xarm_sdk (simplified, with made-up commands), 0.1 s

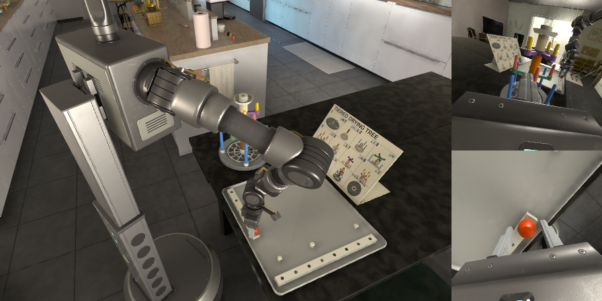R 215 -419 837, 0 0 -100, -90 -43 0, 55. L 580 130 1028, 6 -100 0, -100 -6 0, 0. Base. Camera -272 -827 1753, 52 57 -64, 71 -70 -5
right.set_servo_cartesian([215.1, -419.1, 837.2, 179.9, -0.2, -64.8])
right.set_gripper_position(426)
left.set_servo_cartesian([579.6, 130.2, 1028.4, -175.6, -89.8, -90.8])
left.set_gripper_position(0)
base.move(0.0, 0.0, 0.0)

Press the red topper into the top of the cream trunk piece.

right.set_servo_cartesian([214.9, -419.0, 836.9, 180.0, -0.2, -64.8])
left.set_servo_cartesian([579.7, 130.4, 1028.3, -32.6, -90.0, -233.8])
left.set_gripper_position(3)
